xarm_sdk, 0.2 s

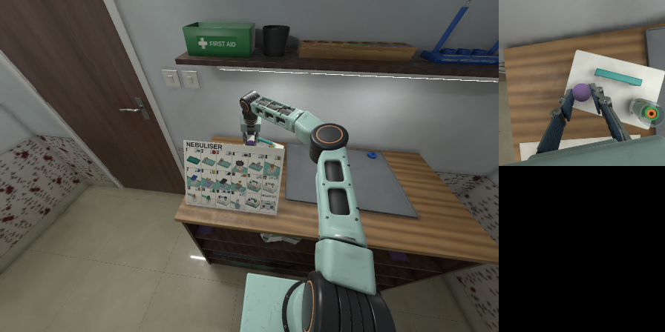R 723 235 125, 31 3 -95, 13 -99 1, 38. Base. Camera 0 146 690, 69 9 -72, 13 -99 0
arm.set_servo_cartesian([723.2, 235.3, 125.1, 179.6, -18.2, 7.5])
arm.set_gripper_position(232)
base.move(0.0, 0.0, 0.0)

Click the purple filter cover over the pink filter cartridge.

arm.set_servo_cartesian([722.7, 235.2, 113.2, 179.6, -18.1, 7.5])
arm.set_gripper_position(0)
base.move(0.0, -0.2, 0.0)
